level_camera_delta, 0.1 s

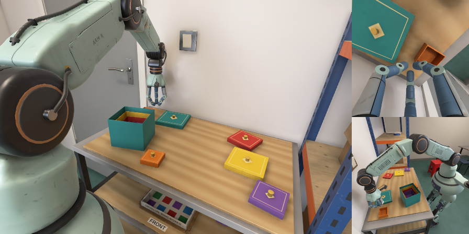R -89 338 886, 0 100 -1, -92 0 40, 13, tips 0 -14 146, 12 8 147, -13 7 146. Base. Camera 417, 1 43 90, 100 -3 0

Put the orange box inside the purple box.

R482500486500500500501t500500499i500500500m500500500 B500500500
